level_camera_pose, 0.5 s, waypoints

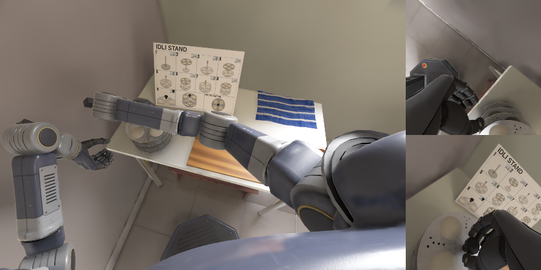R -235 555 423, 3 100 0, 24 -1 97, 31, tips 15 24 124, 21 71 126, 4 70 126, -12 64 121, -28 67 109. L -338 530 283, 35 61 71, 33 -79 52, 27, tips 15 -26 125, 21 -68 125, 4 -67 125, -12 -68 122, -28 -70 109. Base. Camera 711, 0 85 53, 100 0 0
R441639356503600500524499597031t500500500i500500500m500500500r500500500l500500500 L416632321535561571533421552027t500500500i500500500m500500500r500500500l500500500 B500500500

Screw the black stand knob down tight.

R442639355502600501426501567037t500496500i500502500m500502500r500508500l500507500 L416632321535561571533421552026i500501500m500501500r500501499
